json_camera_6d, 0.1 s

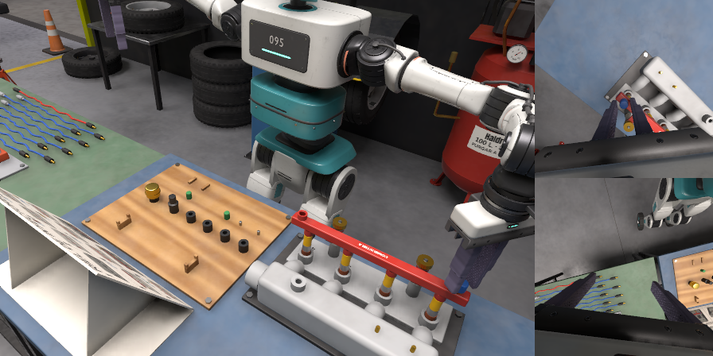R -453 -418 1112, -3 81 59, 54 51 -67, 128. L 329 174 624, -3 80 60, -96 14 -24, 29. Base. Camera 651, 4 -80 -60
{"right": {"position": [-0.453, -0.418, 1.112], "rotation": [0.842, -0.297, 0.451, 0.539, 0.514, -0.668], "gripper": 0.128}, "left": {"position": [0.329, 0.174, 0.624], "rotation": [0.276, 0.583, -0.764, -0.961, 0.140, -0.240], "gripper": 0.029}, "base": [0.000, 0.000, 0.000]}

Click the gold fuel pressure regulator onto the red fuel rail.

{"right": {"position": [-0.453, -0.418, 1.112], "rotation": [0.842, -0.297, 0.451, 0.539, 0.514, -0.668], "gripper": 0.128}, "left": {"position": [0.329, 0.169, 0.620], "rotation": [0.280, 0.583, -0.763, -0.959, 0.142, -0.243], "gripper": 0.029}, "base": [0.000, 0.000, 0.000]}
